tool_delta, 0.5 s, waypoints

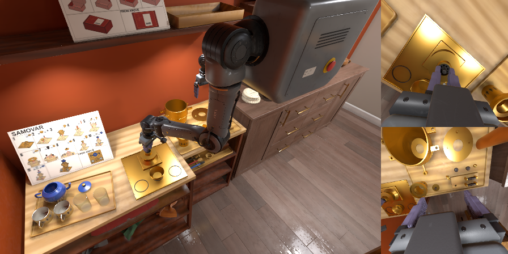R 96 640 1014, 0 100 0, 86 0 51, 94. L -220 837 739, -17 98 10, 52 0 85, 21. Base. Camera 1732, 2 67 74, 100 -3 0

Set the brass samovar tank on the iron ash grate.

R500500500 L565511465498491511500
